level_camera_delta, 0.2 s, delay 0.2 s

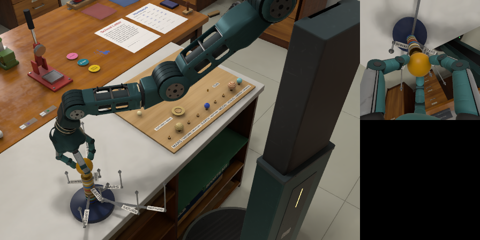R -279 951 806, 24 97 -1, 97 -24 -5, 44, tips 0 -32 152, 25 14 151, -27 15 152. Base. Camera 1167, 1 69 73, 100 -2 0

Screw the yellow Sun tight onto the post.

R500499500500563500485t500515494i484491493m518490492 B500500500
